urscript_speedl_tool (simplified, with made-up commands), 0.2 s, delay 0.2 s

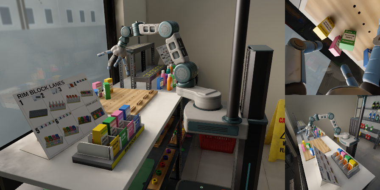R -218 286 1536, -47 87 16, -35 -1 -94, 71, tips 0 -45 157, 124 0 138, 0 45 157, -124 0 138. Base. Camera 1395, -1 31 95, 100 4 0

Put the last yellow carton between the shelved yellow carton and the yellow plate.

speedl(in_tool([0.022, -0.072, 0.151, 0.12, 0.00, 0.15]), a=5)
rq_move(141)
set_thumb([0.000, 0.000, 0.000])
set_index([0.000, 0.000, 0.000])
set_middle([0.000, 0.000, 0.000])
set_ring([0.000, 0.000, 0.000])
set_base([0.000, 0.000, 0.00])
